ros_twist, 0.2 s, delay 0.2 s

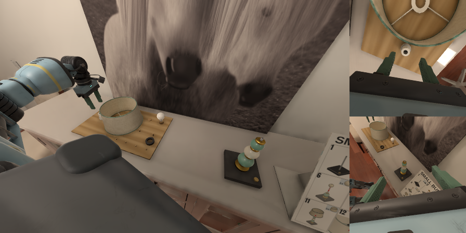R 406 -277 467, 36 75 -56, 93 -22 31, 110. L 342 723 127, 2 -1 -100, -87 -49 -1, 57. Base. Head 35 41. Camera 151 49 503, 62 44 -65, 58 -82 0

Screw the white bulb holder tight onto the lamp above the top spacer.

right_twist: {linear: {x: 0.000, y: 0.000, z: 0.000}, angular: {x: 0.00, y: 0.00, z: 0.00}}
right_gripper: {position: 0.110}
left_twist: {linear: {x: 0.000, y: 0.006, z: -0.077}, angular: {x: 0.00, y: 0.00, z: 0.00}}
left_gripper: {position: 0.057}
cmd_vel: {linear: {x: 0.000, y: 0.000}, angular: {z: 0.00}}
head: {pan: 0.00, tilt: 0.00}
